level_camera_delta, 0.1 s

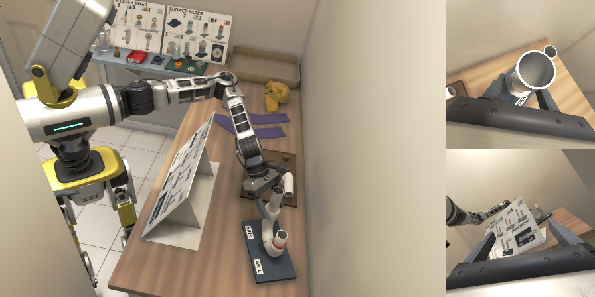R -372 787 550, 97 -26 3, 14 41 -90, 110. L 227 762 586, 42 77 -47, -74 0 -67, 61. Base. Camera 923, 6 67 74, 100 -10 0

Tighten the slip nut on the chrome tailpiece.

R500500500 L501500499500461500500 B500500500
